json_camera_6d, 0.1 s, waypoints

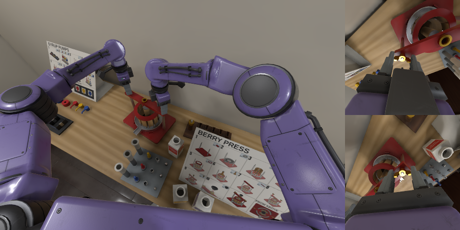R -49 -34 654, 0 59 81, 40 74 -54, 44. L -233 -136 728, 0 59 81, 36 76 -55, 44. Base. Head 6 54. Camera 727, 0 -58 -81
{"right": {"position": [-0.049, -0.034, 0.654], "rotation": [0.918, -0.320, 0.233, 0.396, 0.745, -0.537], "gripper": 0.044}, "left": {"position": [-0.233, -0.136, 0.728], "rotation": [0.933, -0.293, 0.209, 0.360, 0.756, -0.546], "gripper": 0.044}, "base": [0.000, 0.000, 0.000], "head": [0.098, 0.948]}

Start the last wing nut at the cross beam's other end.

{"right": {"position": [-0.049, -0.033, 0.655], "rotation": [0.904, 0.348, -0.248, -0.428, 0.733, -0.529], "gripper": 0.035}, "left": {"position": [-0.236, -0.135, 0.730], "rotation": [0.888, 0.372, -0.271, -0.460, 0.720, -0.520], "gripper": 0.035}, "base": [0.000, 0.000, 0.000], "head": [0.093, 0.944]}
